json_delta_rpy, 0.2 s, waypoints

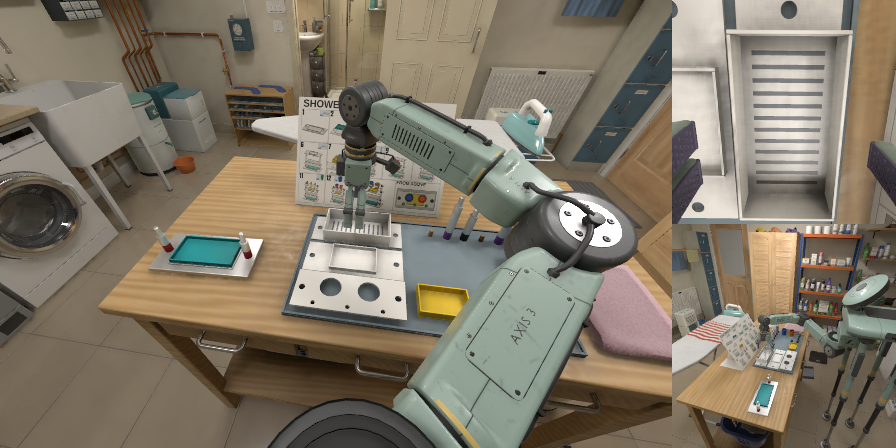R 734 33 90, -1 1 -100, 100 0 -1, 106. Base. Head 8 42. Camera 239 11 493, 73 10 -68, 14 -99 0

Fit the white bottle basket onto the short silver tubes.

{"arm": {"position": {"x": 2.7, "y": -6.9, "z": -10.7}, "rotation": {"roll": -0.2, "pitch": -0.1, "yaw": 0.0}}, "head": {"pan": 0.1, "tilt": 0.0}}
